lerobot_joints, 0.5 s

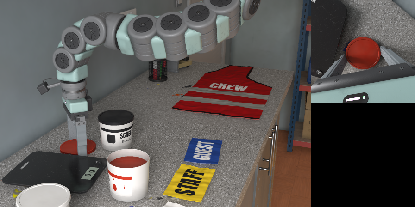R joints 36 5 -28 19 -53 -32 -46, 580 -44 13, 0 0 -100, 35 -94 0, 102. Torso joints 521. Base. Camera 399 1073 539, -3 -94 -34, -100 4 0
{"j1.pos": 36.5, "j2.pos": 4.8, "j3.pos": -27.7, "j4.pos": 19.3, "j5.pos": -53.5, "j6.pos": -32.3, "j7.pos": -46.3, "grip.pos": 93, "t1.pos": 520.9, "forward.pos": 0.0, "left.pos": 0.0, "turn_left.pos": 0.0}

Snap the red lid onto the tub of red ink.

{"j1.pos": 34.9, "j2.pos": 4.8, "j3.pos": -28.0, "j4.pos": 20.0, "j5.pos": -54.4, "j6.pos": -32.9, "j7.pos": -46.8, "grip.pos": 82, "t1.pos": 521.0, "forward.pos": 0.0, "left.pos": 0.1, "turn_left.pos": 0.0}
